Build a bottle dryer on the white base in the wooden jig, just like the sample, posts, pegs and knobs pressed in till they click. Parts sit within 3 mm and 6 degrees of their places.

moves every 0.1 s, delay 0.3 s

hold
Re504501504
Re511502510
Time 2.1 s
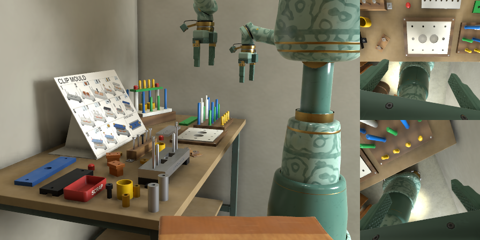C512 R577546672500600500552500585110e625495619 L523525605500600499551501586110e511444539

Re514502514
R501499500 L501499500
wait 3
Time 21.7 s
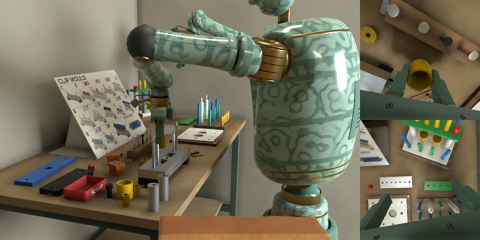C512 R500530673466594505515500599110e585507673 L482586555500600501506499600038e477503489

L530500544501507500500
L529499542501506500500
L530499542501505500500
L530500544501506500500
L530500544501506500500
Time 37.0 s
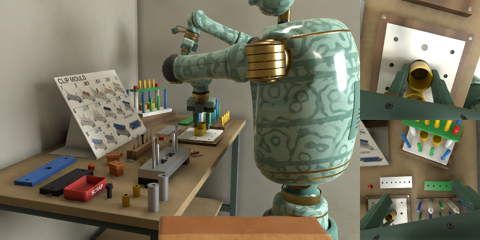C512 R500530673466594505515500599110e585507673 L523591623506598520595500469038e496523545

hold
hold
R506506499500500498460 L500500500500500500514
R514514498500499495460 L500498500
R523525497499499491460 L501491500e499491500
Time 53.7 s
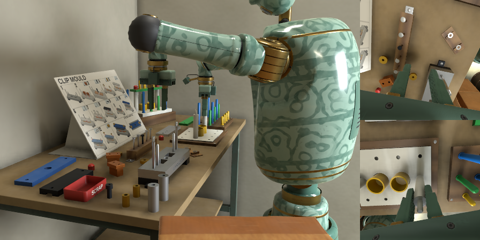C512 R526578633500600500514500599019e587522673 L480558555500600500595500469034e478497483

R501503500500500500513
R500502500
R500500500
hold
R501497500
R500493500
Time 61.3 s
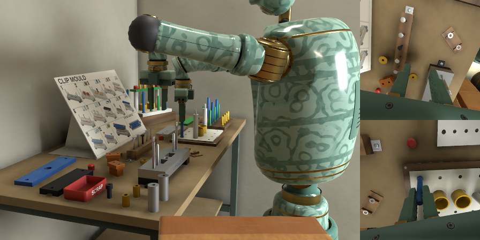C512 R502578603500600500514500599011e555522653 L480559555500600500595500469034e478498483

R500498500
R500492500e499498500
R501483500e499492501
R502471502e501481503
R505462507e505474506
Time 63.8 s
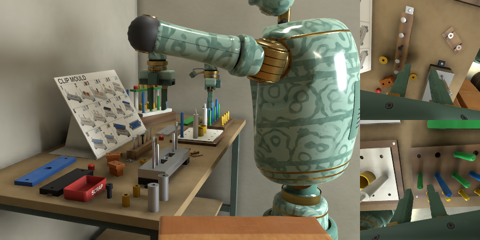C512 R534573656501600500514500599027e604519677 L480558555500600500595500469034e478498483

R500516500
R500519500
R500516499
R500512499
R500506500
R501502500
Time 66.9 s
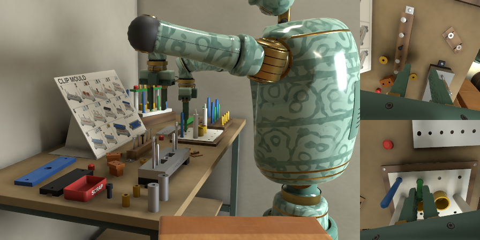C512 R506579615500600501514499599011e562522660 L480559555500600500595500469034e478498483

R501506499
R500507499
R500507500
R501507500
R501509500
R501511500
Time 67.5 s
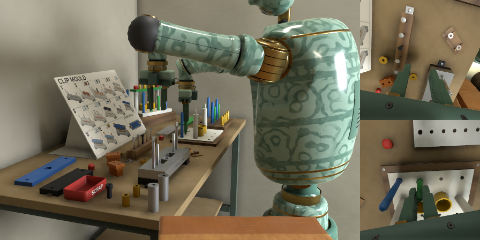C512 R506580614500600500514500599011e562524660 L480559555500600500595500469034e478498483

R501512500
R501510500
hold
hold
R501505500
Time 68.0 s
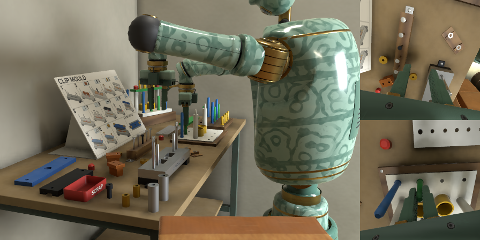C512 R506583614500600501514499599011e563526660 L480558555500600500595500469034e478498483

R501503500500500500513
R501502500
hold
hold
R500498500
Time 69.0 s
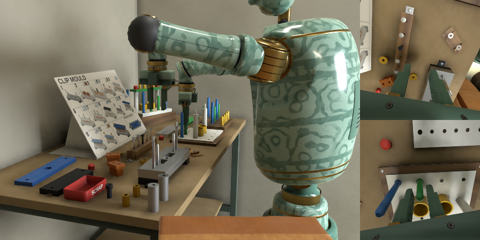C512 R506583614500600501514499599024e563526660 L480558555500600500595500469034e478497483

R514463522
R520474533
R524487540499500499503
R526496543
R526501543e540507518
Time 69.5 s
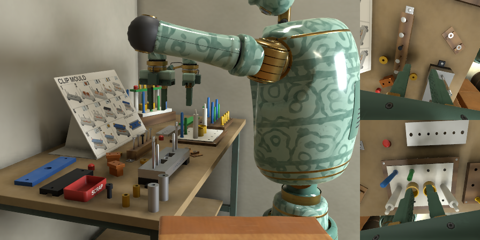C512 R510563621499600501514499599024e567514664 L480559555500600500595500469034e478498483

R526503543
R527503544
R527503543
R525503542
R524503540
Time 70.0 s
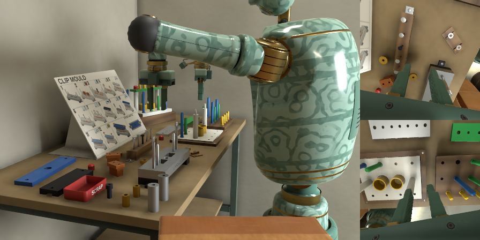C512 R524562644500600500514501599027e588514674 L480559555500600500595500469034e478498483

R522503536
R515504524
R509506513501501500500
R503505505
hold
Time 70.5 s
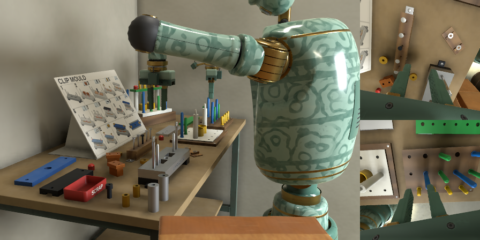C512 R536564665500600500514500599027e607516677 L480558555500600500595500469034e478498483

hold
hold
R501505500
R501511500
R500519500
R500523500
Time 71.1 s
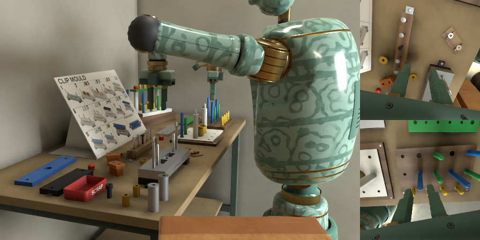C512 R538566667500600500515500599027e609517677 L480559555500600500595500469034e478498483

R500521500
R500515500500500500500
hold
R501501500
R501500500
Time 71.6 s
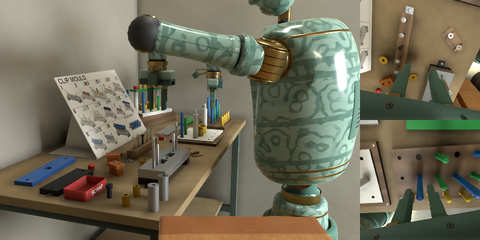C512 R538575667500600500515500599027e610520677 L480559555500600500595500469034e478498483

R501500499500500500473
hold
R500499500
R500499500
R500495500
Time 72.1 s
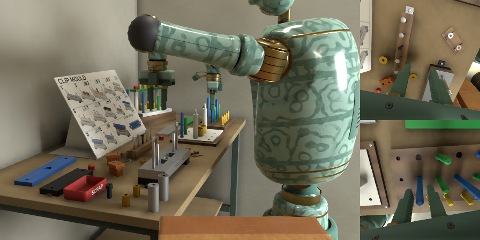C512 R538578667500600500515500599013e610521677 L480558555500600500595500469034e478498483

R500488499
R503485490
R509488474
R514493460
R516497452
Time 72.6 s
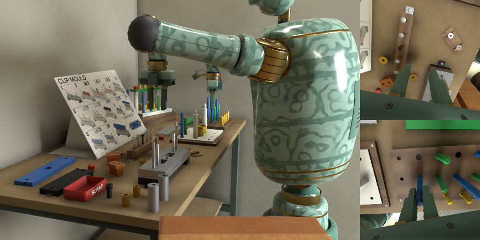C512 R537575667500600500515500599011e609520677 L480559555500600500595500469034e478498483

R516499449
R513500448
R507500447
R501500446
R494499446
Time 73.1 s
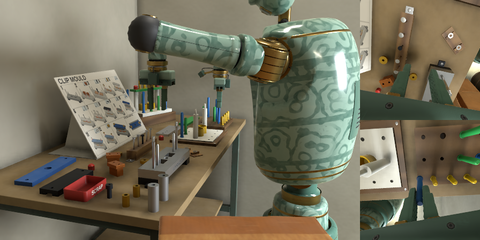C512 R543572650500600501515499599011e610518677 L480559555500600500595500469034e478498483

R487499448
R481499450
R475499452
R473499455e448501474
R473499457e453502472
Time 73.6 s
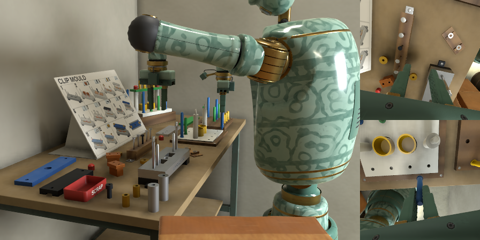C512 R544572622500600501515499599011e589518674 L480559555500600500595500469034e478497483

R479502466
R486505477
R494505489
R498503496
hold
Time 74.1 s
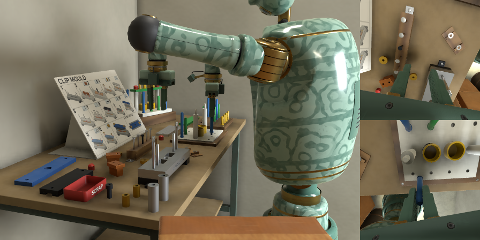C512 R531572598501600501515499599011e563517661 L480559555500600500595500469034e478498483

hold
hold
R501502501
R501504501
R501506500
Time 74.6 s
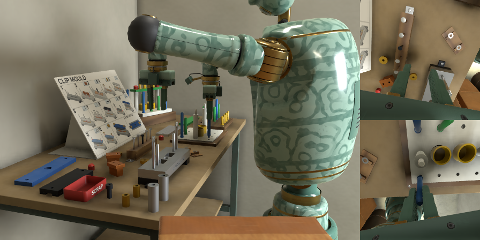C512 R528574594500600500515500599011e560518659 L480559555500600500595500469034e478498483

R500507500
R501508500
R501508500
R500510500
R500511500
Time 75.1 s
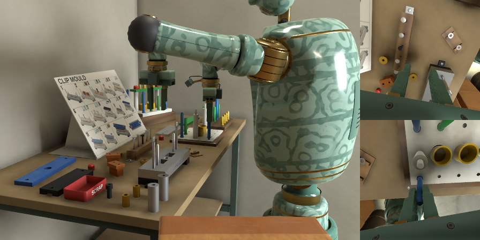C512 R528576594500600500515500599011e560520659 L480559555500600500595500469034e478498483

R500509500
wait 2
R501505500
R501503500500500500513
R500502500
hold
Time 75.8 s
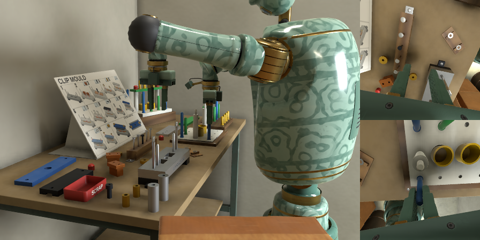C512 R528578594500600500515500599011e561522659 L480559555500600500595500469034e478498483

hold
R501498500
R501491500
R500482500
R500470504e502480503
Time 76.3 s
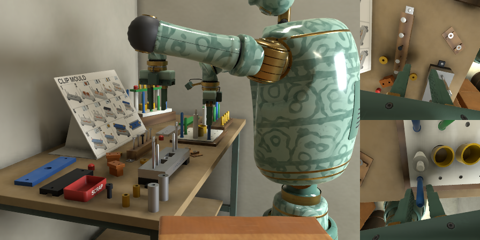C512 R528579594500600500515500599024e561522659 L480558555500600500595500469034e478498483

R501462510e508476508
R501470527
R501484543
R500493552
R501497554500500500503
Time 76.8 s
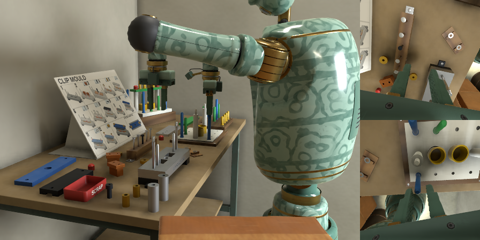C512 R528569595500600500515500599024e562514660 L480558555500600500595500469034e478498483

R501498554
R500498553
R500498553e531507511
R501498554e528507508
R501498553e524505506
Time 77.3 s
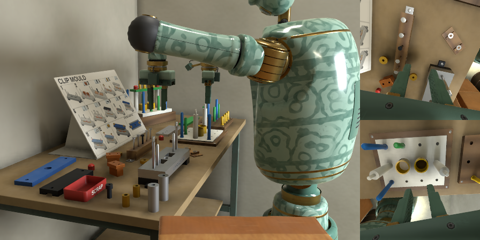C512 R528562622500600500515500599027e582513672 L480559555500600500595500469034e478498483

R500498553
R500498553
R500499553
R501500553
R501504552
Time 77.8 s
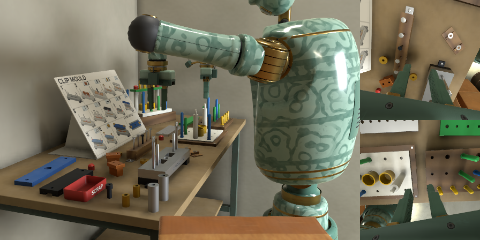C512 R529561651500600499515501599027e596516676 L480559555500600500595500469034e478498483

R500516543
R499528531501500500500
R499528516
R500521505
R500511500
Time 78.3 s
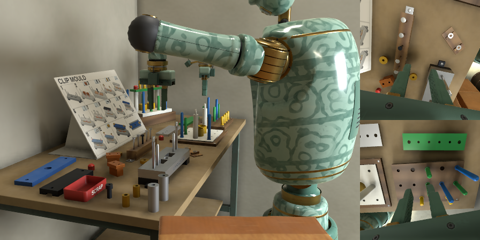C512 R529562676500600499515501599027e601518677 L480558555500600500595500469034e478497483

R500504499
hold
hold
R500504500
R500509500
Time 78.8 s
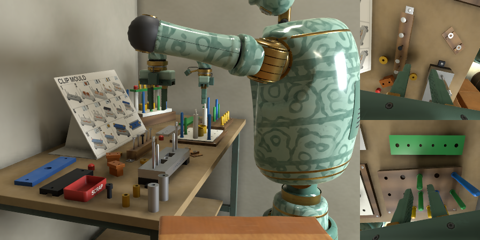C512 R529573682500600500515500599027e601522676 L480558555500600500595500469034e478497483

R500516499
R501519499
R501517499
R500512500
R500506500
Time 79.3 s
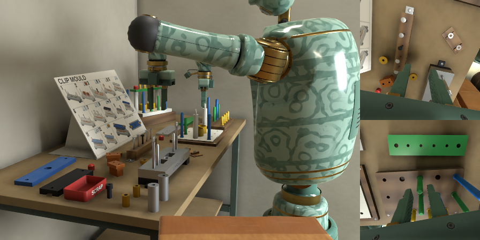C512 R529577682500600500514500599027e601524676 L480559555500600500595500469034e478497483

hold
hold
R501499499500500500473
hold
hold
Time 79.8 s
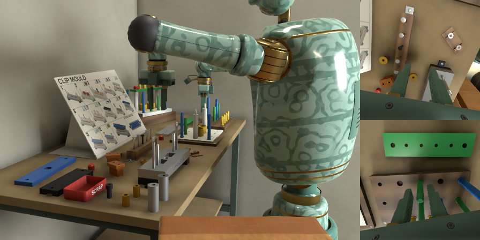C512 R529583682500600500515500599027e601527676 L480559555500600500595500469034e478498483

hold
R500498500
R500491500
R499485496
R494486481
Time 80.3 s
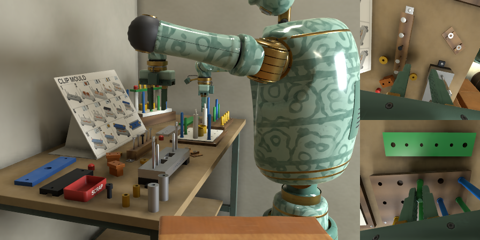C512 R529583682500600500515500599011e601526676 L480559555500600500595500469034e478498483

R489491464
R485495453
R483497448
R483499447
R482499447
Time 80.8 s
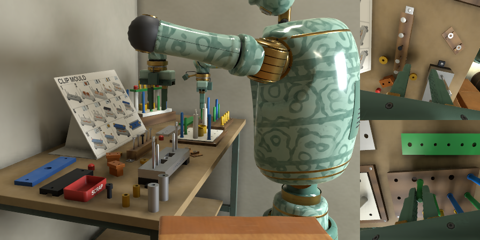C512 R525577672500600501515499599011e599525676 L480559555500600500595500469034e478498483

R483499447
R483498448
R484499451
R485500455
R489502467
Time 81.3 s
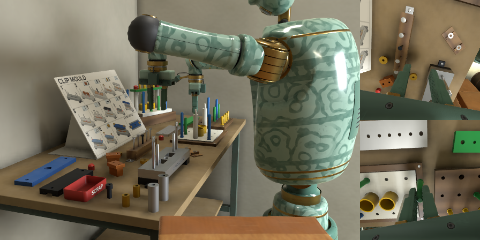C512 R517577646500600501515499599011e584524672 L480559555500600500595500469034e478497483

R495505481
R499504492
hold
hold
hold
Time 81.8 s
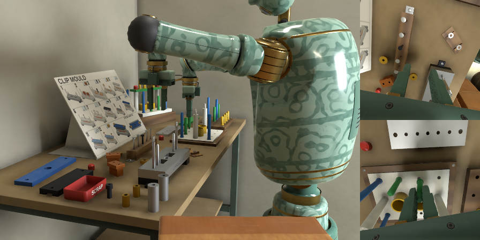C512 R510578627500600500515500599011e571524666 L480559555500600500595500469034e478497483

R500503500
R500506500
R500507500
R500506500
R500507500
R500509499
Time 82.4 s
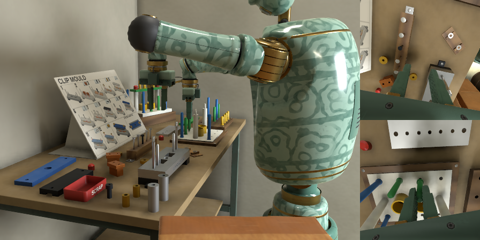C512 R510580626500600500515500599011e571525665 L480559555500600500595500469034e478498483

R500511499e501511498
R500512500
hold
hold
hold
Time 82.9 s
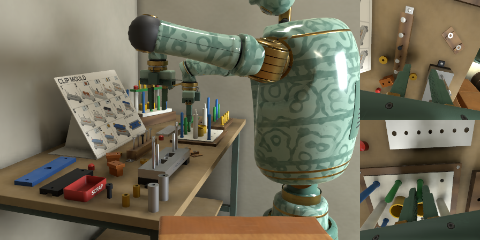C512 R510583626500600501514499599011e571528665 L480558555500600500595500469034e478497483

R501505500
R501503500500500500513
R501502499
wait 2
R500498500
R500492500
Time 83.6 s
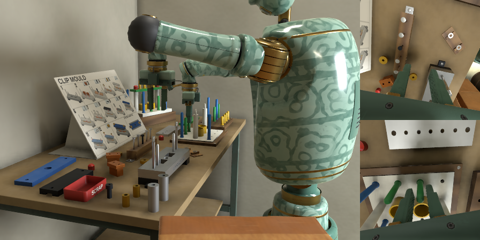C512 R510584626500600501514499599024e571529665 L480559555500600500595500469034e478498483

R501484501
R505474507
R509468515
R517477527
R524491538500500500503
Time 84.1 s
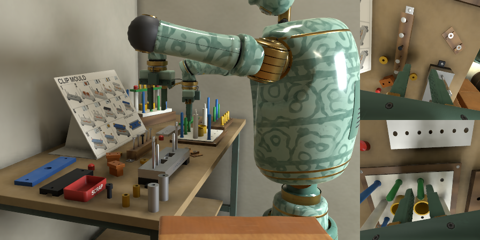C512 R510582626500600500514500599024e571527665 L480559555500600500595500469034e478497483

R527498544
R527500545
R527500545500500499500
R527499544
R527499545
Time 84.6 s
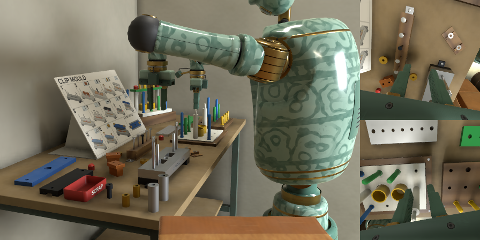C512 R519572642499600500514500599027e585521673 L480559555500600500595500469034e478497483

R527500544
R525499541
R523500537
R516503526
R509505515
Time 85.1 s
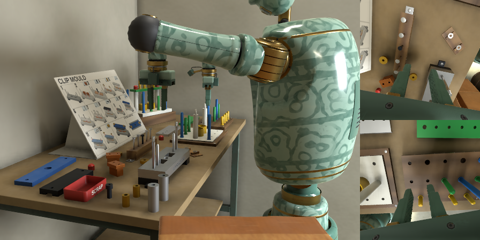C512 R533572666500600500514500599027e605520677 L480558555500600500595500469034e478497483

R504504506
hold
hold
R501504500
R501510500
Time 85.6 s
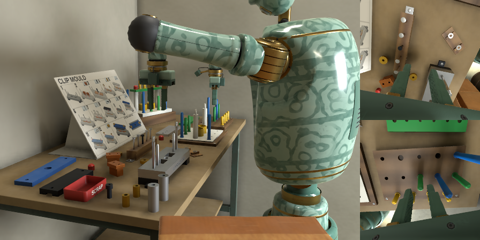C512 R541573678500600500514500599027e613520677 L480559555500600500595500469034e478497483

R500516500
R500519500
R501516500
R501512500
hold
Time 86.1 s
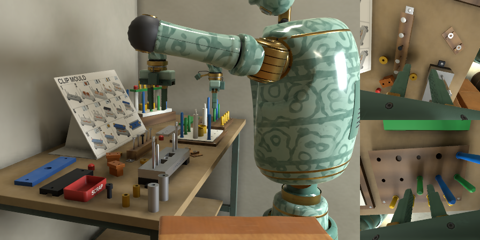C512 R541579678500600500514500599027e614522677 L480558555500600500595500469034e478497483

hold
hold
R500500500500500500473
hold
hold
hold
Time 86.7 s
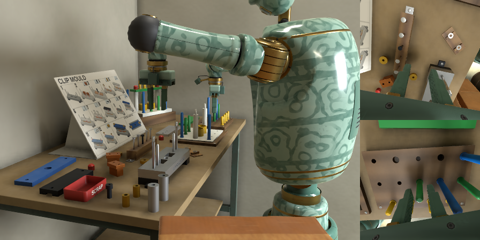C512 R541583678500600500514500599027e614524677 L480559555500600500595500469034e478497483

R501495500
R501488500
R500486491
R498488476
R495492463
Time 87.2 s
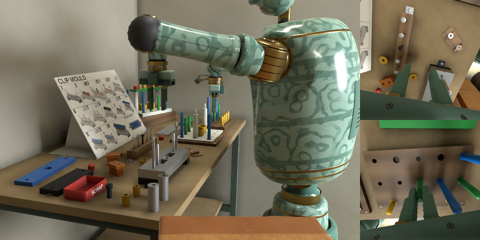C512 R541582678500600500514500599011e613523677 L480559555500600500595500469034e478497483

R494496455
R494498450
R495499450
R495500450
R494500450
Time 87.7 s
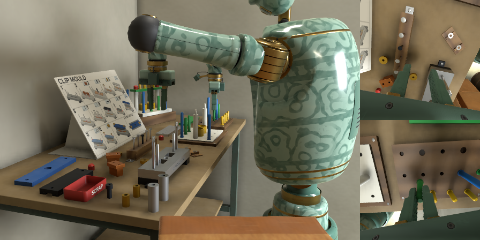C512 R539577664500600501515499599011e611522677 L480559555500600500595500469034e478497483

R494499450
R494499450
R494499450
R494499450e462504488
R494499452
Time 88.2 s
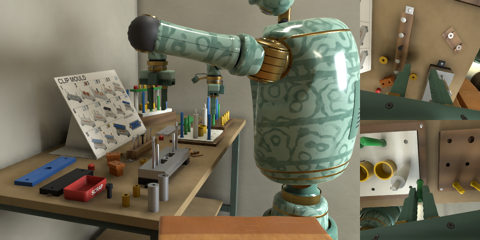C512 R536577638500600501515499599011e597523676 L480559555500600500595500469034e478497483

R495499454
R496501464
R498505478
R499505490
R500502496
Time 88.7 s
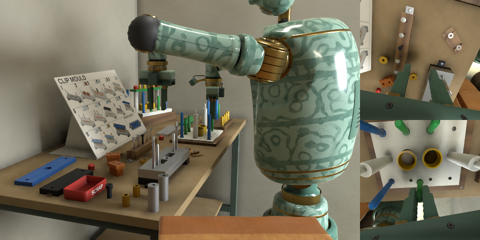C512 R532577610501600501514499599011e577523669 L480559555500600500595500469034e478497483

R501500499
hold
hold
R501503501
R501505501
R500506500
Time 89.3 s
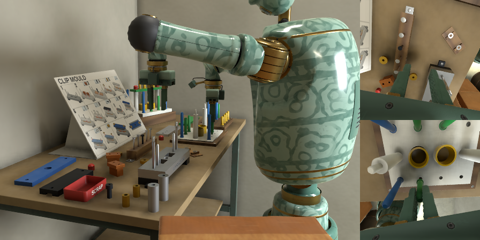C512 R532579605500600500514500599011e572524666 L480559555500600500595500469034e478497483

R500507500
R501508500
R501508500
R501510500
R501511500
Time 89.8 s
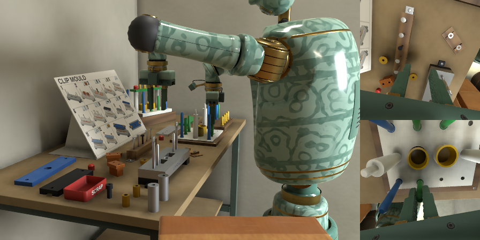C512 R532581606500600500514500599011e572526666 L480559555500600500595500469034e478497483

R501510500
hold
hold
R501505500
R501503500500500500513
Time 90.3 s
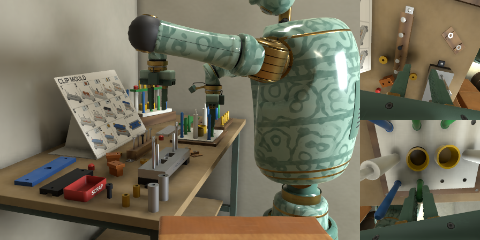C512 R532583606500600500514500599011e573528666 L480558555500600500595500469034e478497483

hold
hold
hold
R501497499
R500491499
R500483501
